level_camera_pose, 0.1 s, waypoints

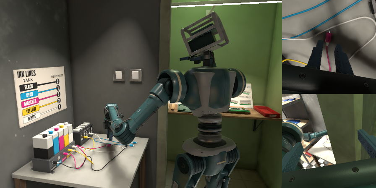R 323 6 1389, -89 14 -44, -45 0 90, 110. L -199 503 1171, -11 98 16, 53 20 -82, 24. Base. Camera 570, 0 18 98, 100 -1 0
R581502597411514456455500590110 L450626543489598516553520418024 B500500500

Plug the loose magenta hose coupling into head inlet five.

L447632543515597518557506418024 B500501500
